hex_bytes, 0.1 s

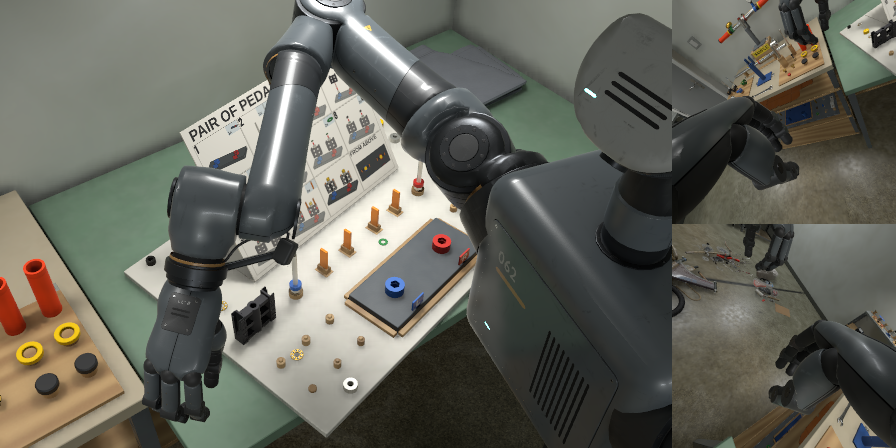R -147 730 463, 1 100 -1, -30 -1 -96, 24, tips 17 26 123, 25 67 124, 6 67 124, -14 68 121. L -53 727 206, 1 100 -1, 86 -1 -50, 25, tips 17 -26 124, 25 -67 124, 6 -67 124, -14 -68 121. Base. Camera 1045, 0 71 71, 100 0 0

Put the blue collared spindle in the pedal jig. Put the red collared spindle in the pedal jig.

800800800800800800BE7800800800800800800800800800800800800800800800800800800BDA8008008008008008008008008008008008007AB8017CB
